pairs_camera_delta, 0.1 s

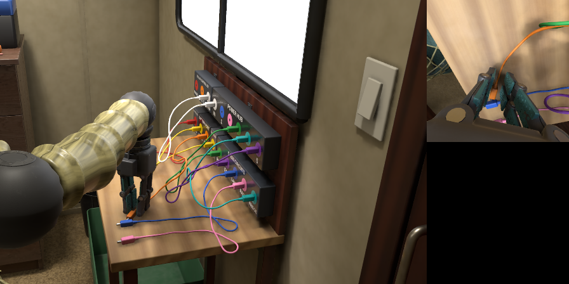R -182 147 1087, -5 93 35, 96 15 -25, 21. Camera 1366, 4 -91 -41

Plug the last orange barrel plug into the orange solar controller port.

position x=-1 y=+3 z=+1 rotation rx=+0.1 ry=+0.0 rz=-0.1
